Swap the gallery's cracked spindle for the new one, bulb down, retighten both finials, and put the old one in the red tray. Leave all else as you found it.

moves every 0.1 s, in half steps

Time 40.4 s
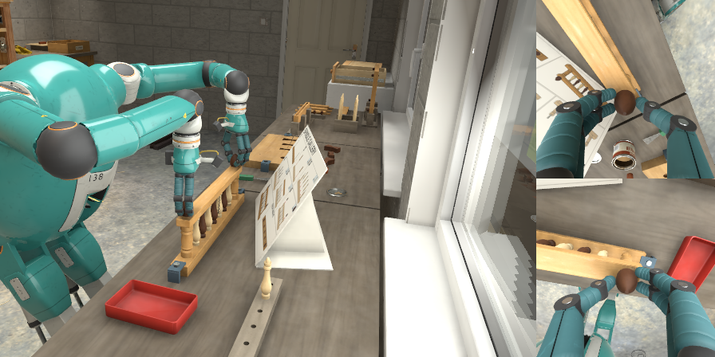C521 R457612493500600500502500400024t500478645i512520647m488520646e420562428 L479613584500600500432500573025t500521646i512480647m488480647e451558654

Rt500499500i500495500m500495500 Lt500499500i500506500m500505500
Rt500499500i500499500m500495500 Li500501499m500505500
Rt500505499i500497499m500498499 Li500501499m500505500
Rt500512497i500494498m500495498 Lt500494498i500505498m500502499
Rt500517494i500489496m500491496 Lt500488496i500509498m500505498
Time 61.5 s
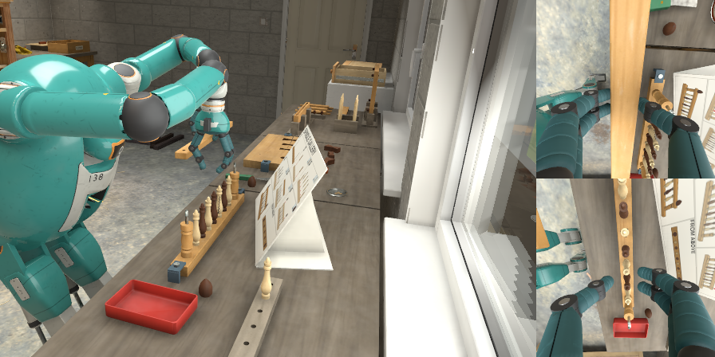C521 R467600537500600499597500477032t500475645i512524646m488524646e442555468 L456601606500600499597500477030t500522644i512475646m488475646e421538673

R518522577 L494498529
R511536547e505512542 L499498508502500500500
R506538522e501514516
R502530506
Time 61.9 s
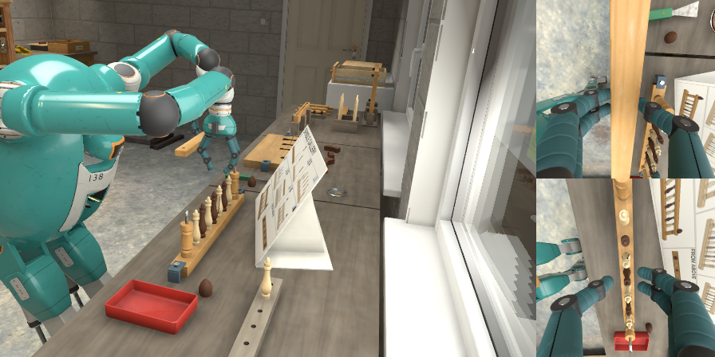C521 R470606550500600499597500477032t500475645i512524646m488524646e444557480 L455600609500600500597500477030t500522644i512475646m488475646e416536674

R500516500
hold
hold
hold
hold
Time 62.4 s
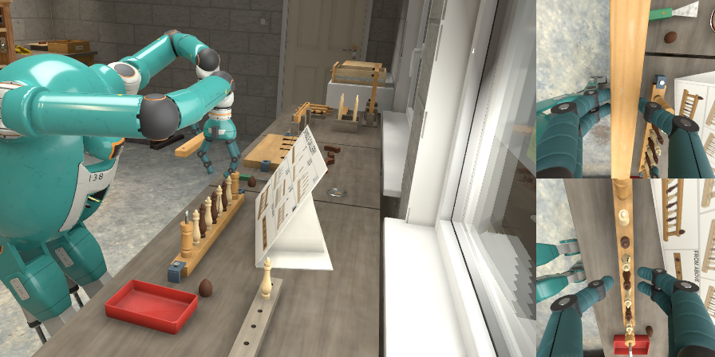C521 R470608550500600500597500477032t500475645i512524646m488524646e444558480 L455601609500600500597500477030t500522644i512475646m488475646e416536674

R500530500
R498560500
R498578500
R500580500
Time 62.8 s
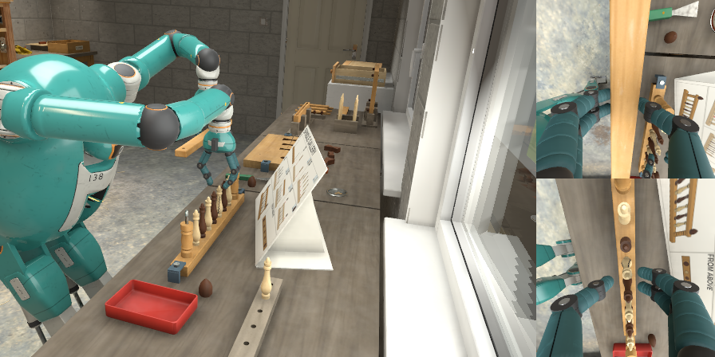C521 R470619550500600500597500477032t500475645i512524646m488524646e444564480 L455601609500600500597500477030t500522644i512475646m488475646e416536674

R500576500
R500566500
R500550500e498522500
R498534500e498512498
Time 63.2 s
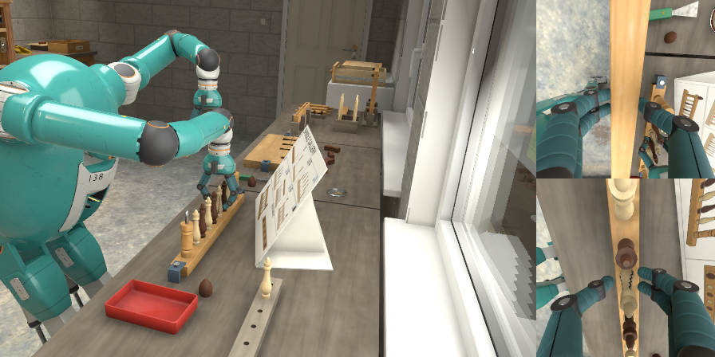C521 R470634550500600500597500477032t500475645i512524646m488524646e443572480 L455601609500600500597500477030t500522644i512475646m488475646e416536674

R500516500
R500504500
hold
hold
Rt500503500i500496500m500496500
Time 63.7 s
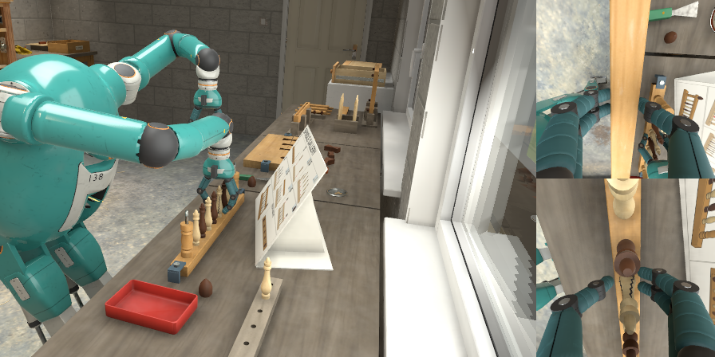C521 R470636550500600500597500477032t500475645i512524646m488524646e443573480 L455601609500600500597500477030t500522644i512475646m488475646e416536674

Rt500511500i500488500m500488500
Rt500511500
Rt500502500i500498500m500498500
Rt500509496i500493497m500493497
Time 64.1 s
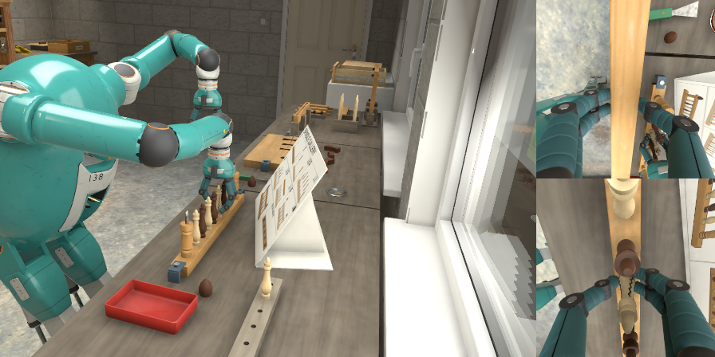C521 R470636550500600500597500477015t500483646i512516647m488516647e443573480 L455601609500600500597500477030t500522644i512475646m488475646e416536674

Rt500518491i500486494m500486494
Rt500524488i500481492m500481492
Rt500521490
Rt500521490
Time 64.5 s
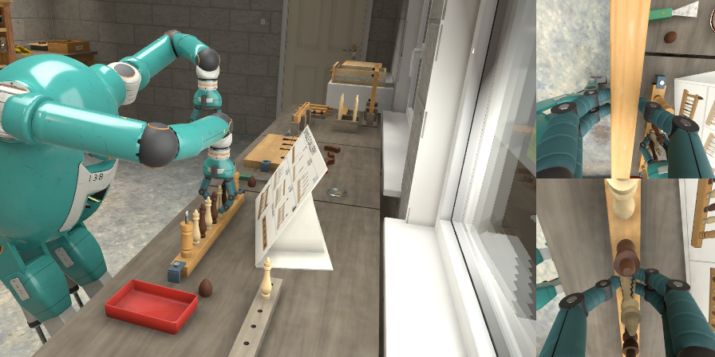C521 R470636550500600500597500477011t500486644i512514646m488514646e443573480 L455601609500600500597500477030t500522644i512475646m488475646e416536674

hold
hold
R500478500
R500454500
R500428500
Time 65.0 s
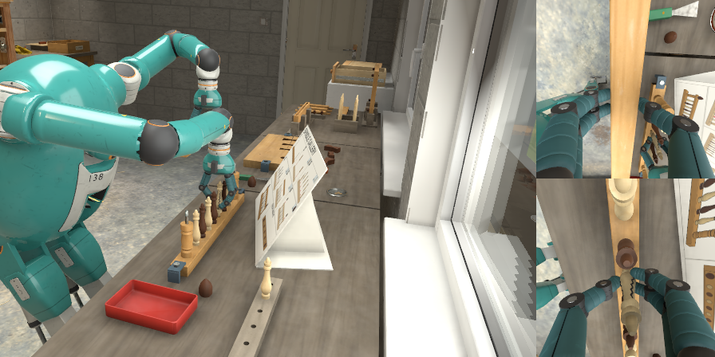C521 R470631550500600500597500477011t500486644i512514646m488514646e443571480 L455601609500600500597500477030t500522644i512475646m488475646e416536674

R500410500
R500400500
R500398498e502440502
R497400482496508502500e497436492
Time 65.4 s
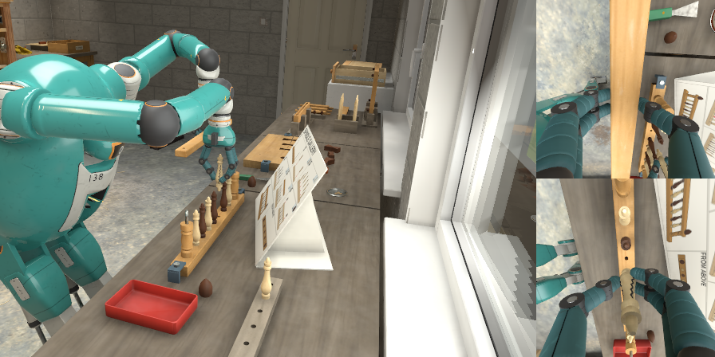C521 R470610550500600500597500477011t500486644i512514646m488514646e444559480 L455601609500600500597500477030t500522644i512475646m488475646e416536674

R491410459492518503500e495438480
R480446425486532505500e489442455
R472484394479546510500e481446433
R469500380477552512500e476458426
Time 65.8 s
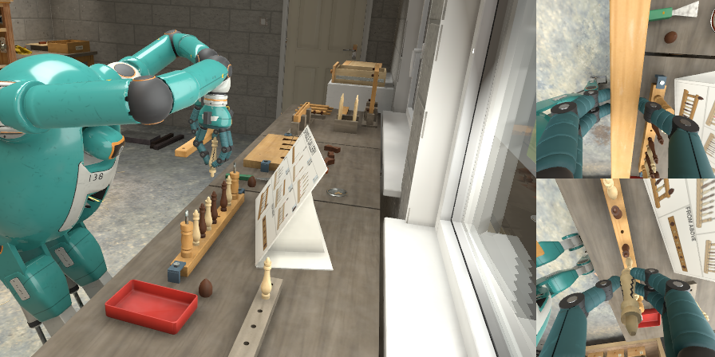C521 R466597534495599490590500455011t500486644i512514646m488514646e441546470 L455601609500600500597500477030t500522644i512475646m488475646e416536674

R469504378479552516500e472466426
R469506378481552517500e466470422
R469506380481552517500e464482424
R469506380483552519500e461482429
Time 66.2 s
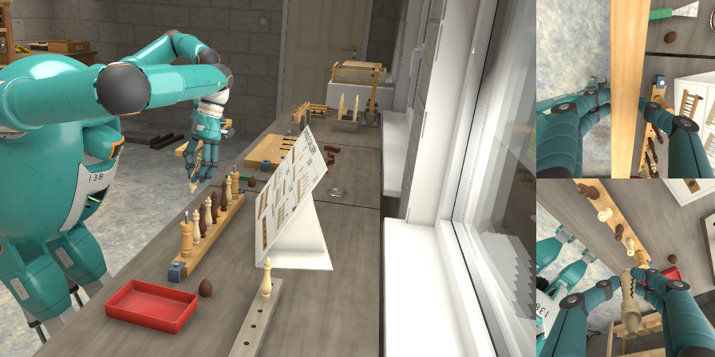C521 R459598510481596482569500428011t500486644i512514646m488514646e434540453 L455601609500600500597500477030t500522644i512475646m488475646e416536674

R471506378486552521500e455482429
R471504378488552523500e453496429
R469506376490552525500e451510429 Lt500475489i500523492m500524491
R471508376492552525500e447498438
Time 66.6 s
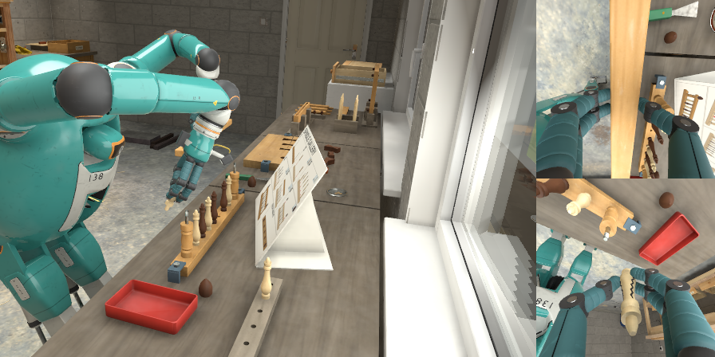C521 R451599480455588486530500405011t500486644i512514646m488514646e424539437 L455600609500600500597500477030t500522644i512475646m488475646e416536674

R471508376494552525500e446496444
R471514378498550524500e450512448
R472530386500550526500e459528455
R480564419502548524500
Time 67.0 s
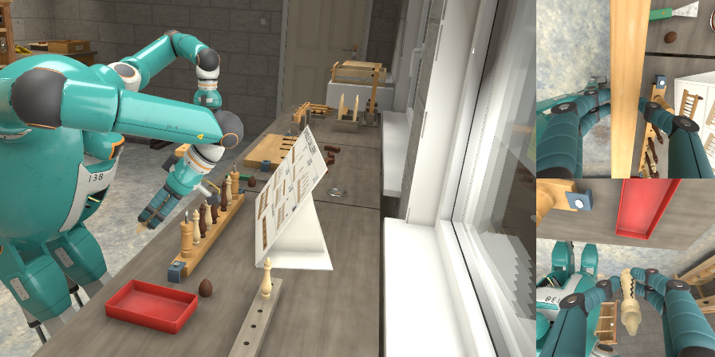C521 R445603454437578506491501400011t500486644i512514646m488514646e413541425 L455600609500600500597500477030t500522644i512475646m488475646e416536674

R491596457501544520500
R497600484501526512500
R498584496500508504500
R500562500
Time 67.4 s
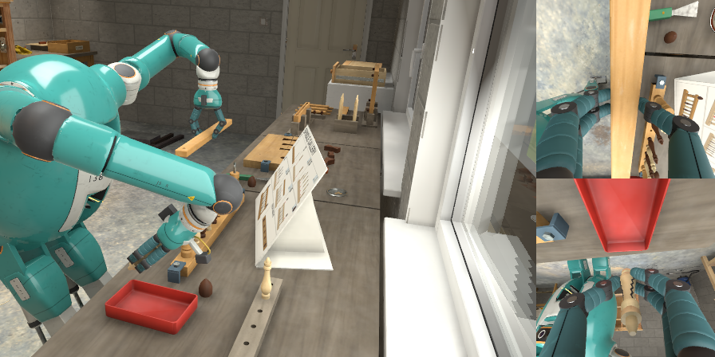C521 R443623449432570522470500405011t500486644i512514646m488514646e414554424 L455601609500600500597500477030t500522644i512475646m488475646e416536674

R500542500
R500520502
hold
R500500500
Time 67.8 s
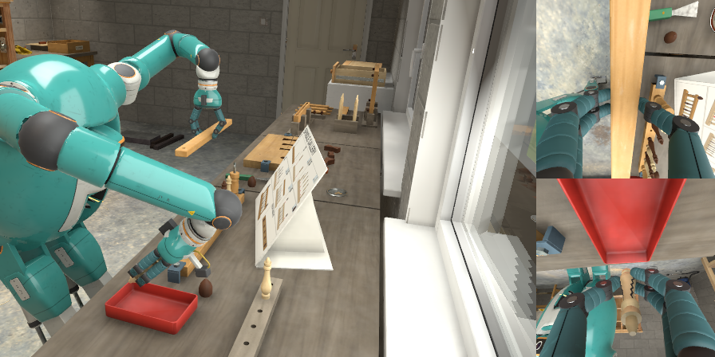C521 R443628449433571521470500405011t500486644i512514646m488514646e415557425 L455600609500600500597500477030t500522644i512475646m488475646e416536674

hold
R500504500
R500520500
R500538500e511514509
R500546500
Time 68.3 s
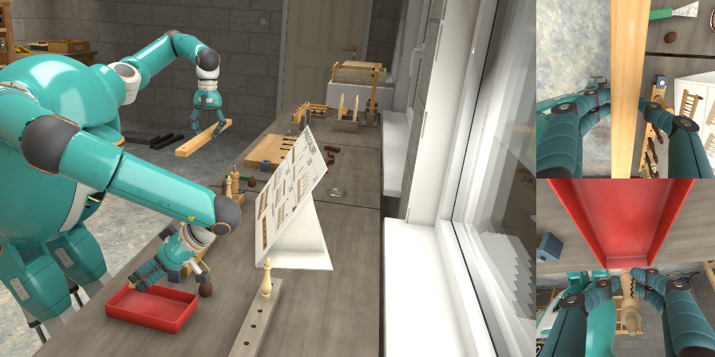C521 R443632449433571521470500405011t500486644i512514646m488514646e416558426 L455601609500600500597500477030t500522644i512475646m488475646e416536674

R500546500
R498542500
R500530500
R500516500
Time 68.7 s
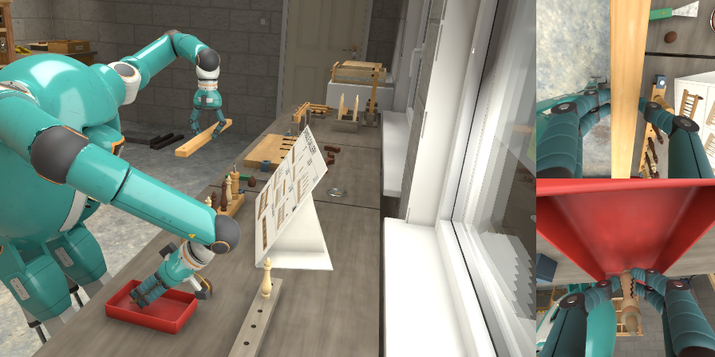C521 R443641449433571521470500405011t500486644i512514646m488514646e418563427 L455601609500600500597500477030t500522644i512475646m488475646e416536674

hold
hold
Rt500516493i500486495m500487495
R500502500t500505498i500495498m500495498
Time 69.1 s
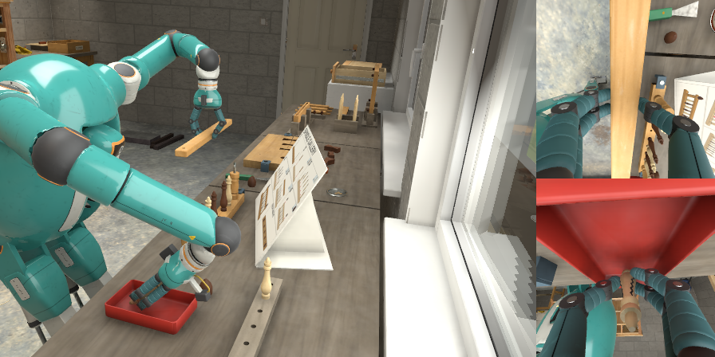C521 R443642449433571521470500405011t500486644i512514646m488514646e418564427 L455601609500600500597500477030t500522644i512475646m488475646e416536674

Rt500499500i500501500m500501500
Rt500498500i500502500m500502500
Rt500497500i500503500m500503500
R498494500t500497500i500504500m500504500
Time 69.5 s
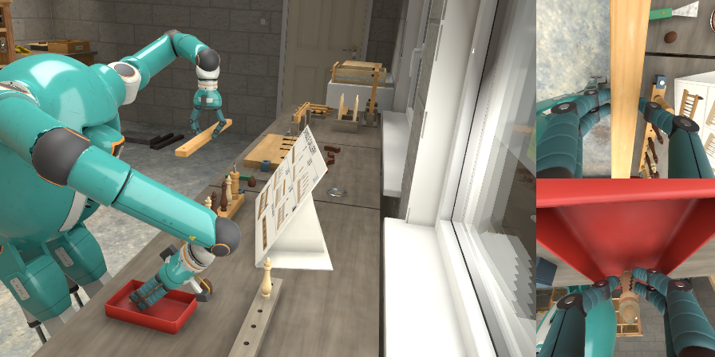C521 R443642449433571521470500405017t500483644i512517646m488516646e418564427 L455601609500600500597500477030t500522644i512475646m488475646e416536674

R500470500t500492500i500508500m500509500
R502440500500498498500t500493501m500507501
R504418502497490492500
R510410503497480486500
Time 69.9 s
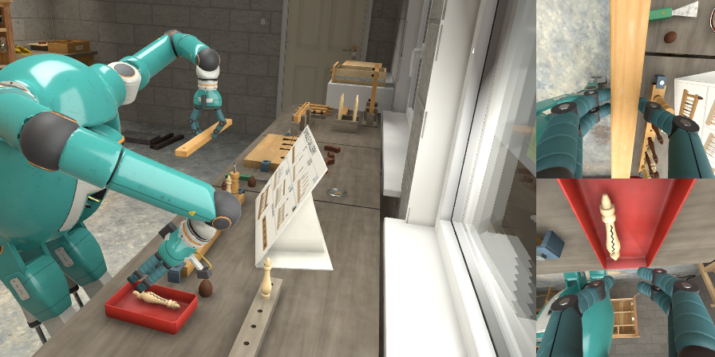C521 R444631449434573518473500404031t500475645i512524646m488524646e415557425 L455600609500600500597500477030t500522644i512475646m488475646e416536674

R534418505496470478500m500501500e498438506
R557436510496460472500t500499500
R575456513498456468500
R583470512501456466500
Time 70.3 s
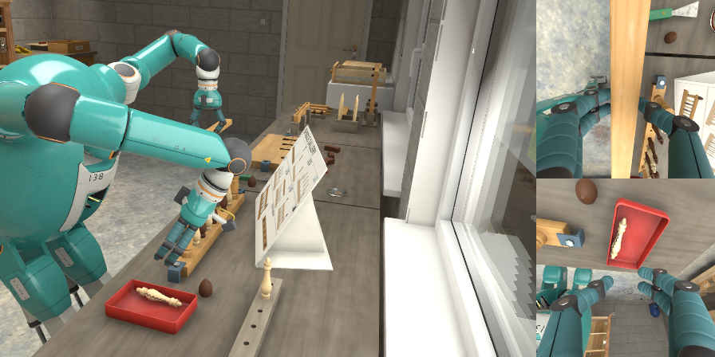C521 R457616451451587498505501400033t500474645i512525646m488525646e417546428 L455601609500600500597500477030t500522644i512475646m488475646e416536674

R585476510504456468500
R585476510506456468500
R585478510508458467500
R585478510512458467500
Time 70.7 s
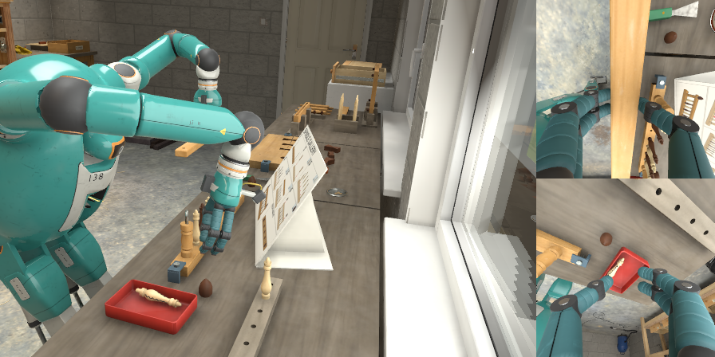C521 R474612452472596490533500406033t500474645i512525646m488525646e421544432 L455601609500600500597500477030t500522644i512475646m488475646e416536674

R585478510514456469500e511492513
R585478508516456471500e511496513
R585478508516462477500e520502523
R583484508513470481500e530512532
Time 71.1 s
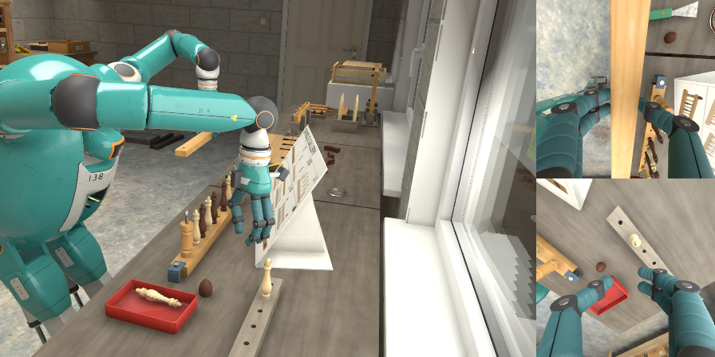C521 R494607454495600497561501421033t500474645i512525646m488525646e424543436 L455600609501600500597500477030t500522644i512475646m488475646e416536674

R571502507507484489500e535520542
R552518504502494496500
R526526502
R506526500
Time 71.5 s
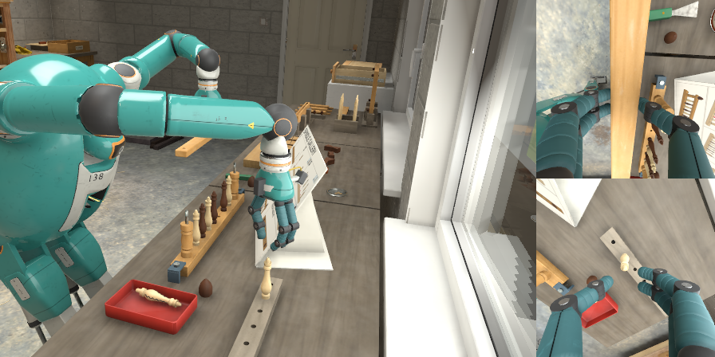C521 R505610456500600500567500426033t500474645i512525646m488525646e431548445 L455601609500600500597500477030t500522644i512475646m488475646e416536674

R500514498
hold
hold
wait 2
R496528504
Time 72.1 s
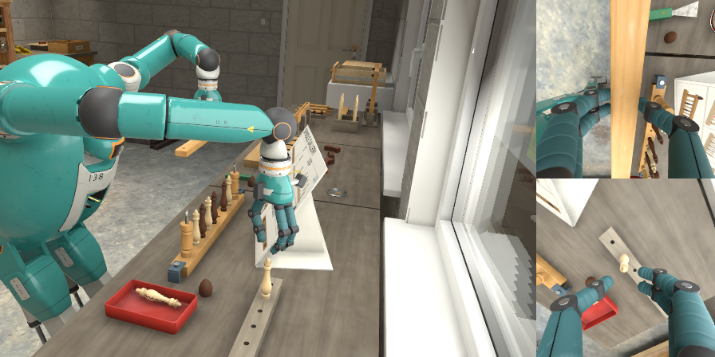C521 R505611456500600500567500426033t500474645i512525646m488525646e431549444 L455601609500600500597500477030t500522644i512475646m488475646e416536674

R495556508
R496574506
R500576504
R500574502
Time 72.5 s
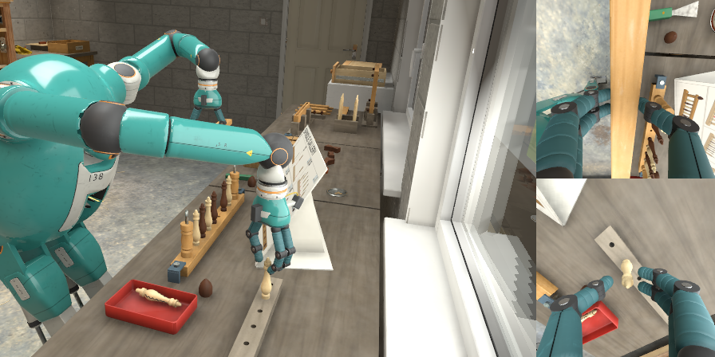C521 R505626457500600500567500426033t500474645i512525646m488525646e432556444 L455601609500600500597500477030t500522644i512475646m488475646e416536674

R500566500
R500548500e502520506 Lt500475490
R500530500
R500514500
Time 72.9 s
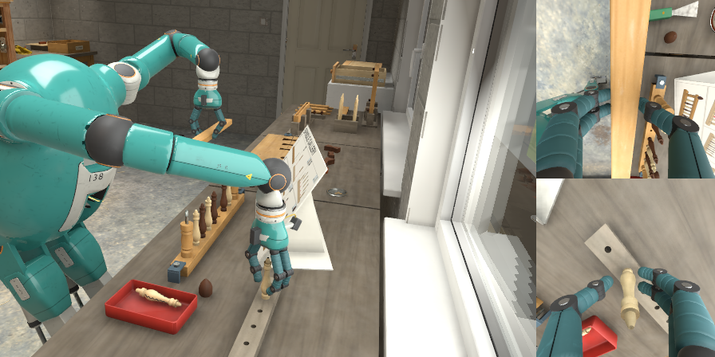C521 R505637457500600500567500426033t500474645i512525646m488525646e433562445 L455600609500600500597500477030t500523645i512476646m488476646e416536674

hold
hold
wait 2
Rt500508500i500492500m500492500
Rt500511500i500489500m500488500
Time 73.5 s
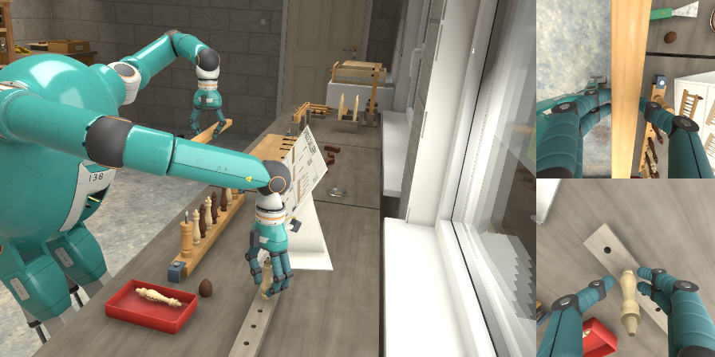C521 R505637457500600500567500426026t500478645i512522646m488521647e433562445 L455601609500600500597500477030t500523645i512476646m488476646e416536674

Rt500512500i500489500m500488500
Rt500503499i500498499m500498499
Rt500510496i500493497m500493497
Rt500519490i500486494m500485493
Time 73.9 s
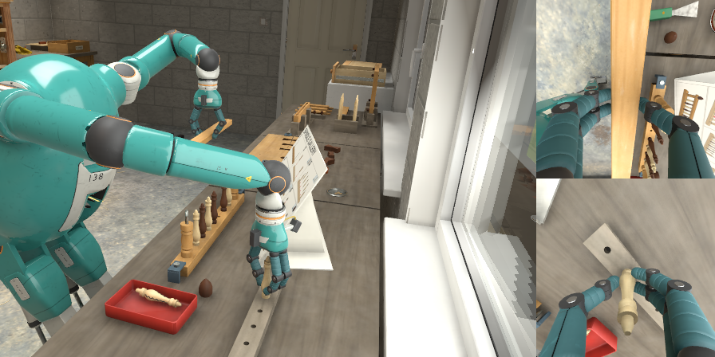C521 R505637457500600500567500426015t500484645i512516646m488516646e433562445 L455601609500600500597500477030t500523645i512476646m488476646e416536674

Rt500523488i500482493m500481492
Rt500521489
Rm500480492
hold
Rm500481492
R500496500
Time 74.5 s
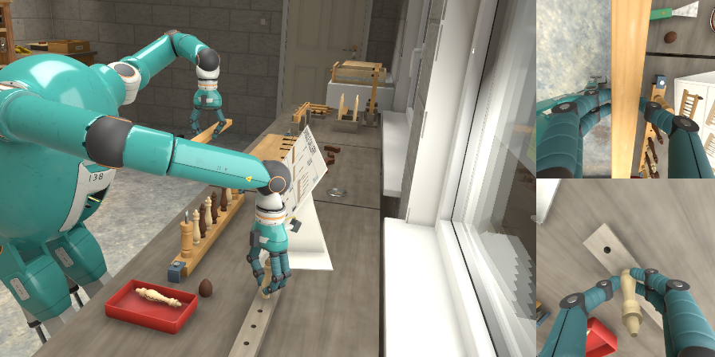C521 R505637457500600500567500426011t500486644i512514645m488515646e433562445 L455601609500600500597500477030t500523645i512476646m488476646e416536674

R500484500
R500470500
R500456500
R500444500
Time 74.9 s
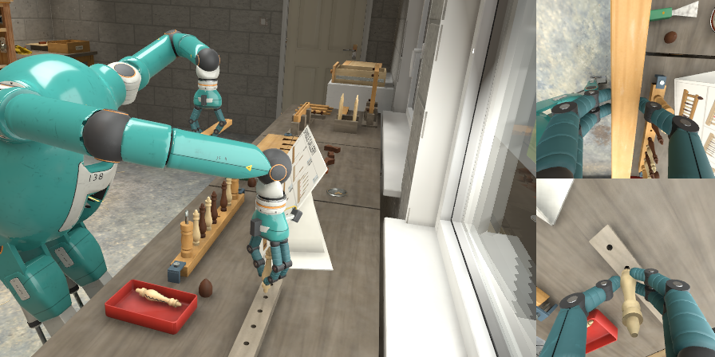C521 R505631457500600500567500426011t500486644i512514645m488515646e432559444 L455601609500600500597500477030t500523645i512476646m488476646e416536674

R500424500
R498406500
R494392506502494500500e490440497
R485394517500486500500
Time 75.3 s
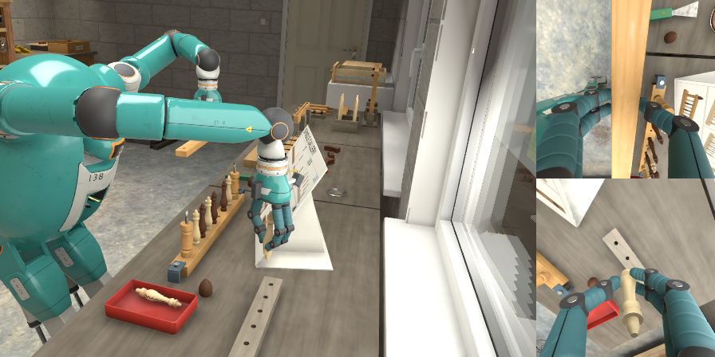C521 R504609458501600500569500428011t500486644i512514645m488515646e430549443 L455600609500600500597500477030t500523645i512476646m488476646e416536674

R461422543500482500500
R437456569500480502500
R424478582500480502500
R420488588502480502500e474472480
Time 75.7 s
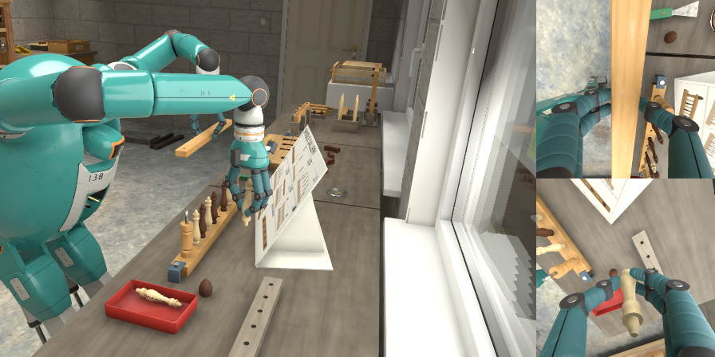C521 R492599471501600499578499438011t500486644i512514645m488515646e425540438 L455601609500600500597500477030t500523645i512476646m488476646e416536674

R418494590502480502500
R420496590500480500500
R431496595500480502500
R443494602502480502500
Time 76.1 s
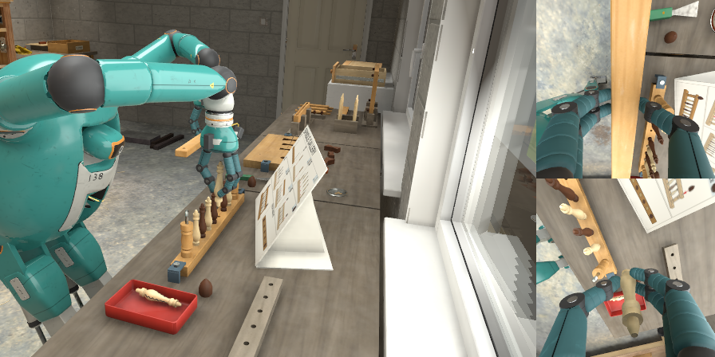C521 R474598493501600499588499452011t500486644i512513645m488515646e423536437 L455600609500600500597500477030t500523645i512476646m488476646e416536674

R466496611502480502500
R485494617502480500500e545488573
R495494619500480500500e546488585
R499494616500480500500e545496591
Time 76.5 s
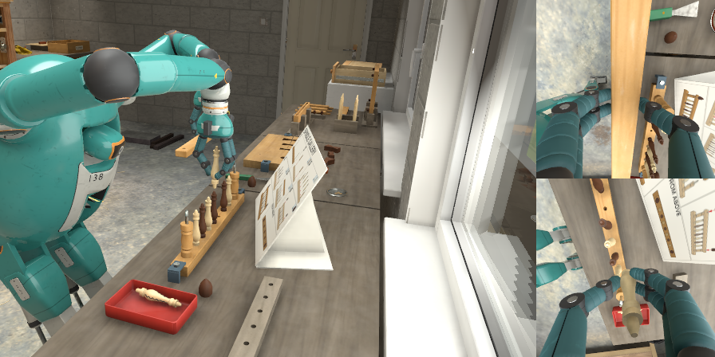C521 R470597519500600499594499466011t500486644i512513645m488515646e432534452 L455600609500600500597500477030t500523645i512476646m488476646e416536674

R501494618502480500500e539498595
R499498616502482500500
R498510612500488500500t500520490m500480491
R499530600500494500500
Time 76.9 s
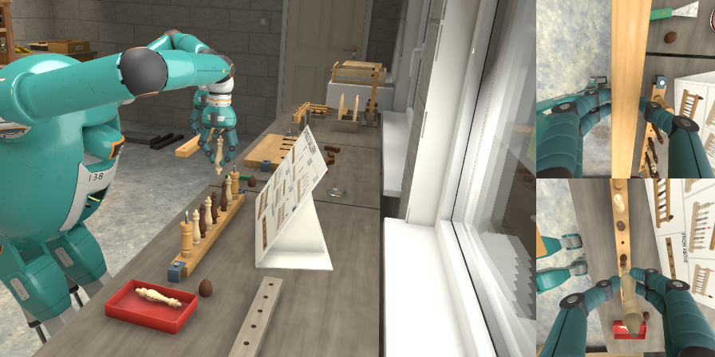C521 R470598544500600499597500477011t500486644i512513645m488515646e439535473 L455601609500600500597500477030t500523645i512476646m488476646e417536674

R501554564
R500574522e511534519
R500576500e508534501
R500564498e506530500
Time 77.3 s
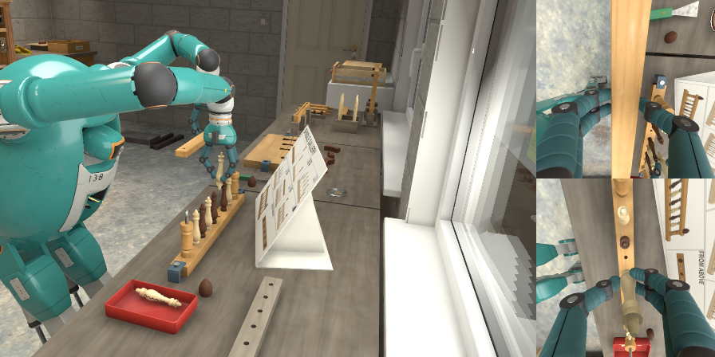C521 R470613550500600500597500477011t500486644i512513645m488515646e442542481 L455600609500600500597500477030t500523645i512476646m488476646e416536674

R500552500
R498546500
R500532500
R500520498
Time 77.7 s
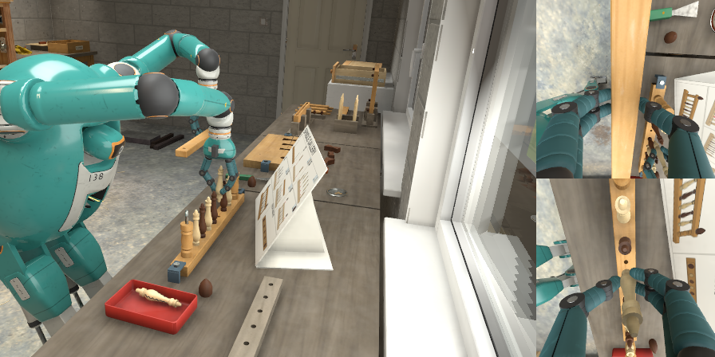C521 R470622550500600500597500477011t500486644i512513645m488515646e443547482 L455601609500600500597500477030t500523645i512476646m488476646e416536674

hold
R500502500
hold
hold
hold
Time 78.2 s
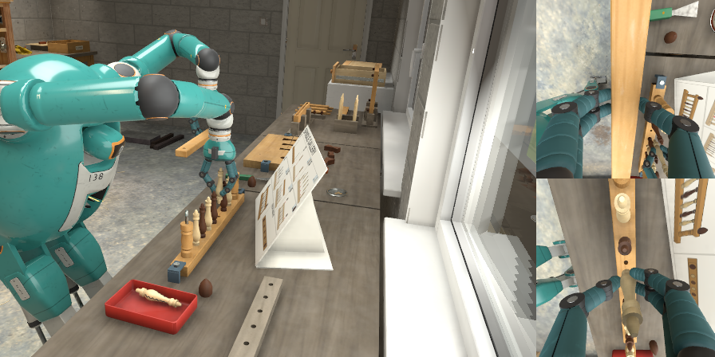C521 R470622550500600500597500477011t500486644i512513645m488515646e443548481 L455601609500600500597500477030t500523645i512476646m488476646e416536674

R500512502
R500524504
R500534502
R500536500
